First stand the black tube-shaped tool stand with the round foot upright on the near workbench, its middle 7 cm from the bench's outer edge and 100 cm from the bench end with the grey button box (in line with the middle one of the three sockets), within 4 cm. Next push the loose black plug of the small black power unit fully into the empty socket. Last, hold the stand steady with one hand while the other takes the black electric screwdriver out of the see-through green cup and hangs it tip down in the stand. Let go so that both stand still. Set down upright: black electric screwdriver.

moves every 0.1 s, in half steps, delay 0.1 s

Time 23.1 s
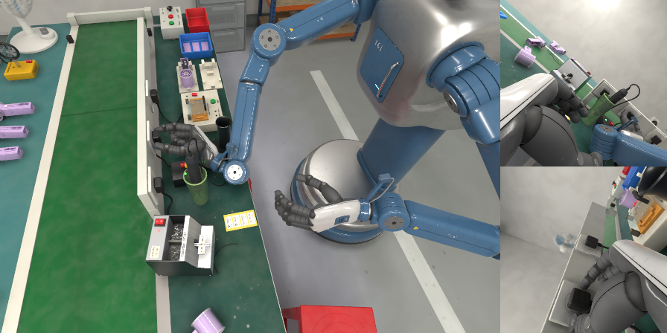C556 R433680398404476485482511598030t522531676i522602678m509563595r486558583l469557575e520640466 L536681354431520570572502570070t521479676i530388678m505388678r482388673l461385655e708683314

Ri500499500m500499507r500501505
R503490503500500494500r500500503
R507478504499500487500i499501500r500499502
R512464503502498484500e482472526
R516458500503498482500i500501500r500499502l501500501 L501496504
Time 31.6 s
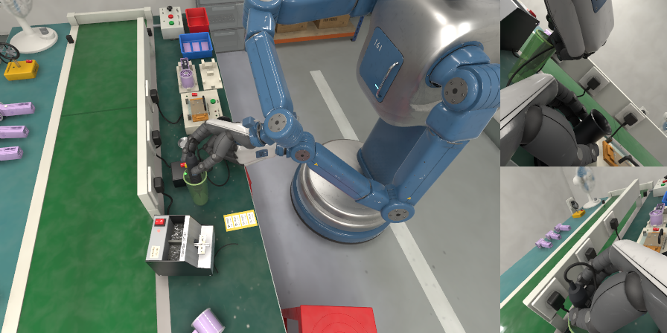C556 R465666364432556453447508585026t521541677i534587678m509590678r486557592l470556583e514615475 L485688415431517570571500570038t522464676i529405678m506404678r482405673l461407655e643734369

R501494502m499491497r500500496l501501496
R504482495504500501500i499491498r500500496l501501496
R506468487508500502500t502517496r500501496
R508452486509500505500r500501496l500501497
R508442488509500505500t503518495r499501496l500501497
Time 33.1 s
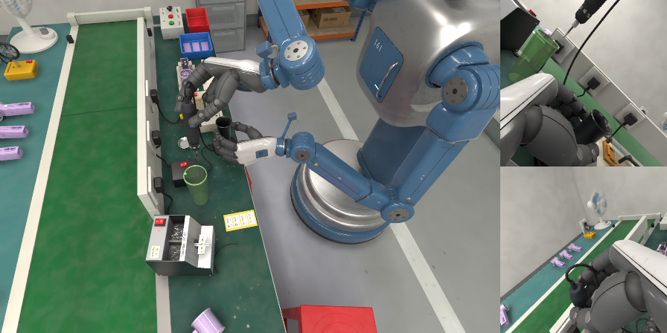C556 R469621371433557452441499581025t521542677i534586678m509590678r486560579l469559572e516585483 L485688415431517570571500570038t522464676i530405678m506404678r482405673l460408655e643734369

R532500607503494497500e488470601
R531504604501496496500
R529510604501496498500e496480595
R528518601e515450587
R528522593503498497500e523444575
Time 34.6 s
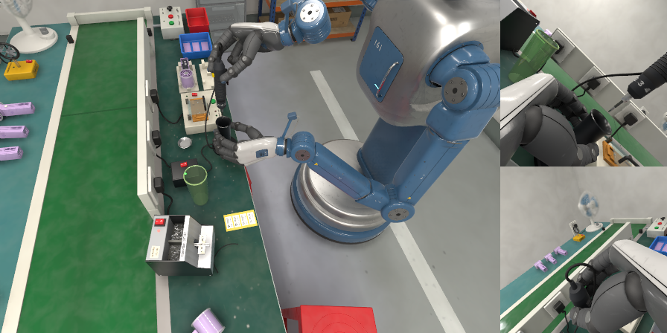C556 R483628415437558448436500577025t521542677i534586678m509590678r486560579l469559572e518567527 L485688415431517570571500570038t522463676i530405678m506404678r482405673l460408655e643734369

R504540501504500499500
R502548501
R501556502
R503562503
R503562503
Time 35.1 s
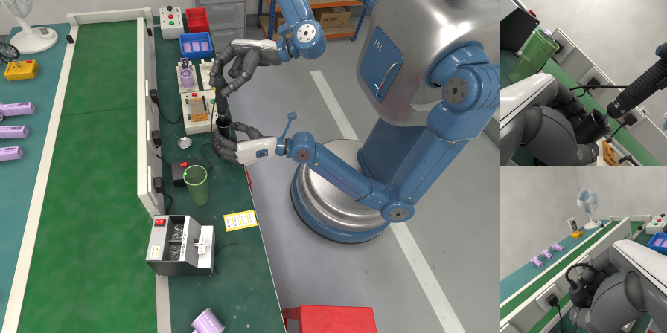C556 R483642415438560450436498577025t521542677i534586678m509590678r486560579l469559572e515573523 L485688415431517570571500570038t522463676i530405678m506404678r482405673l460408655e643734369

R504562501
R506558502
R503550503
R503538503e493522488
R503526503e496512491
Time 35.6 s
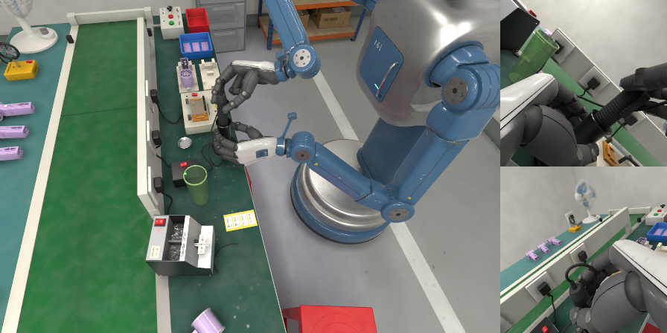C556 R483658415437560450436498577025t521542677i534586678m509590678r486560579l469559572e512583519 L485688415431517570571500570038t522463676i530405678m506404678r482405673l460408655e643734369

R504516501
R504514501
R501508502
hold
hold
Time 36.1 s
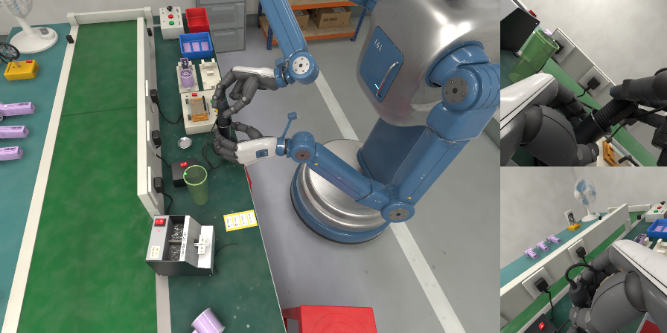C556 R483663415437559449436498577025t521542677i534587678m509590678r486560579l469559572e511585517 L485688415431517570571500570038t522463676i530405678m506404678r482404673l460408655e643734369

hold
R502496501
hold
R501498502
hold
R502496501
hold
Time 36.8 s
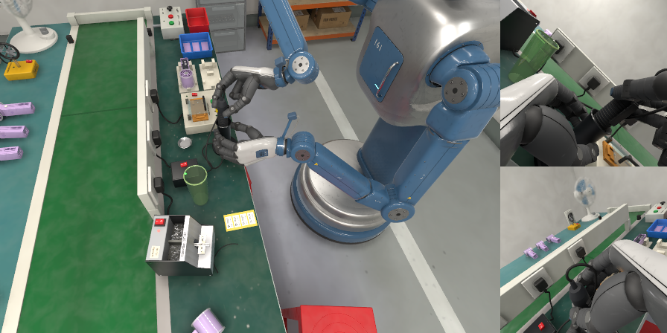C556 R483663416438560450436498577025t521542677i534587678m509590678r486560579l469559572e511585518 L485688415431517570571500570038t522463676i530405678m506404678r482405673l460408655e643734369

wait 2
R501498502r500501500
Rt501509498i499499499m500498498r500499502l501499502
Rt501493500i500513500m500511500r500498509l501498504
Rt500481500i501522500m500520500r500498508l501497510
Rt500478500i500522500m500520500r500499505l501498506
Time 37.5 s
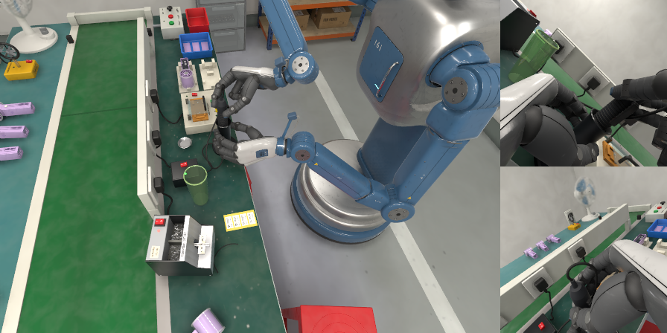C556 R483663415438560450436498577035t521539676i534594678m509596678r486558585l469558576e511585518 L485688415431517570571500570038t522463676i530405678m506404678r482405673l460408655e643734369

Rt500486500i500512499m500511499r500500503l500499503
Rt500496500m500503500r500500503l500500503
Rl501499503
R503496503r500500503l501500503 Lt502476494i499515497m500508498r500503499
R509490511r500500503 Lt501492498i500505499m500503499r500501500
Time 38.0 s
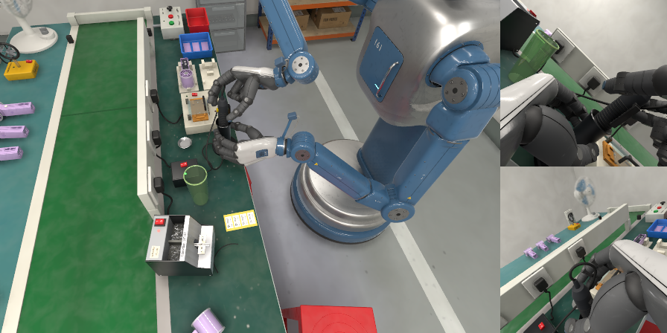C556 R483663415438560450436498577068t521522677i534611678m509612678r486558591l470555583e511585518 L485688415431517570571500570038t522463676i530405678m506404678r482405673l460408655e643734369

R519482520r500499502l500500501 Lt500501500i500499500m500499500r500499500
R529468531e517450515 Ll500499500
R534456541e525432522 Li500499500m500499500r500499500l500498500
R540446551e524444540 Lt500501500m500499500r500499500
R540442559 Lt500502500i500498500m500497500r500497500l500496500
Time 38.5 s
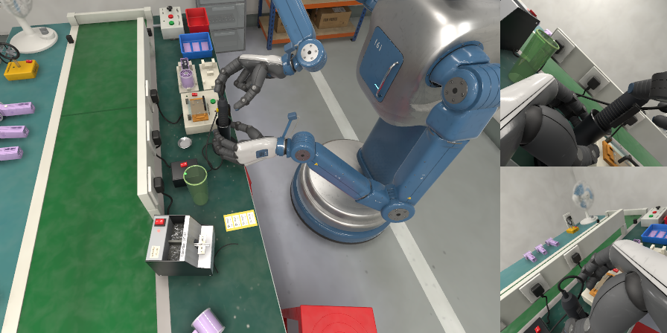C556 R490655423438559449436498577068t521522677i534611678m509612678r486557593l470555585e514576521 L485688415431516570571500570042t522466676i530402679m506401678r482403673l460407655e643734369

R530438562 Lt500506500i500493500m500493500r500492500l500492500
R520440564 L502496499t500509500i500489499m500491500r500490500l500486500
R509448558 L513494489t500510500i500489499m500490499r500489500l501483500
R502456551 L528492475t500510500i500490499m500491499r500490500l501487500
R500468535 L545488459t500507500i500494500m500494500r500493500l500490500
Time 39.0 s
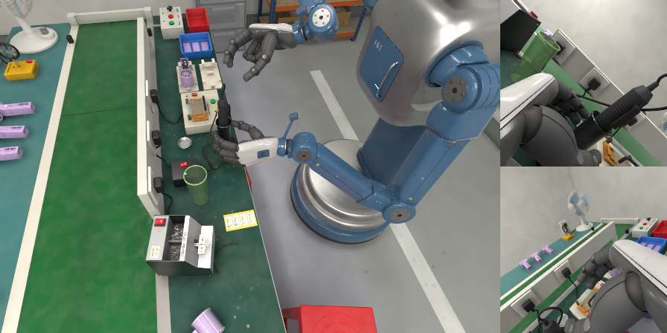C556 R495640439438560449436498577068t521522677i534611678m509612678r486557593l470555585e521566540 L487688414431517570571500570065t521476676i530390678m506390678r482390673l461389655e644734368

R502478523 L559482446
R501488511 L568478436e566474427
L573476431e573466419
L576476430e579460418
L575476434e580456423
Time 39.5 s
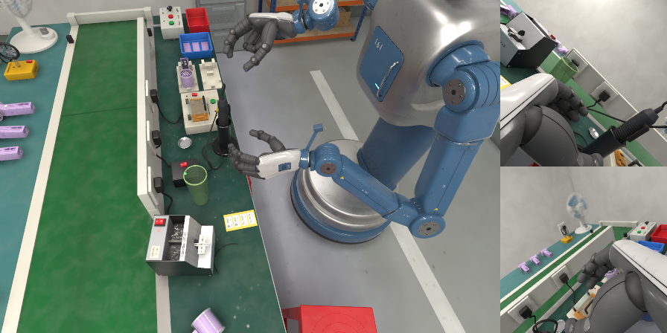C556 R495636443438560449436498577068t521522677i534611678m509612678r486557593l470555585e524564548 L504683397431517570571500570074t521481676i530386678m506386678r482385673l460382655e660728352

L568476442e573454431
L557478452e564458443
L541484464e549466460
L527488476e530476473
L513492489e514488485
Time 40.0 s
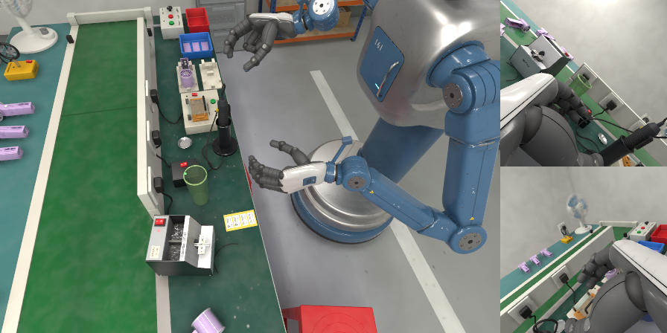C556 R495636443438560449436498577068t521522677i534611678m509612678r486557593l470555585e524564548 L518679384431517570571500570074t521481676i530386678m506386678r482385673l460382655e679717336

L505498497499500502500e504496495
hold
L501498502
hold
hold
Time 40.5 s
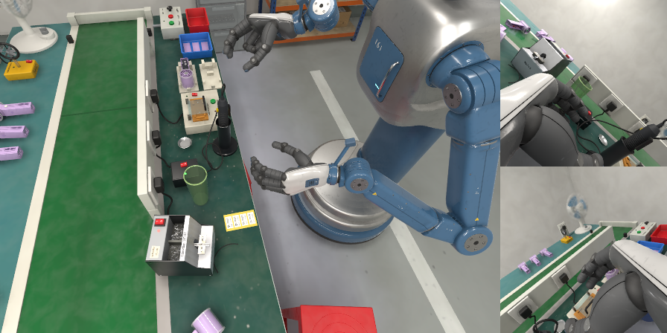C556 R495636443438560450436498577068t521522677i534611678m509612678r486557593l470555585e524564548 L519678382431516570571500570074t521481676i530386678m506386678r482385673l460382655e681715334

hold
hold
hold
hold
hold
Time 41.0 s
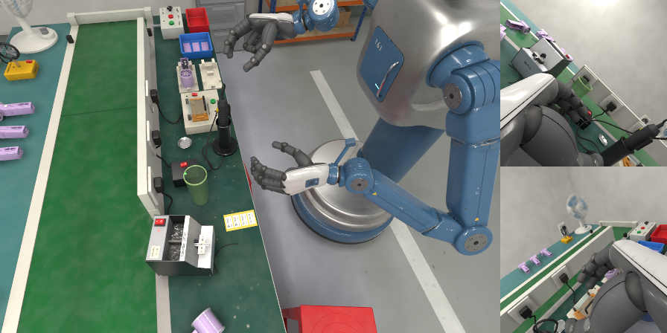C556 R495636443438560450436498577068t521522677i534611678m509612678r486557593l470555585e524564548 L519678382431516570571500570074t521481676i530386678m506386678r482385673l460382655e681715334

done
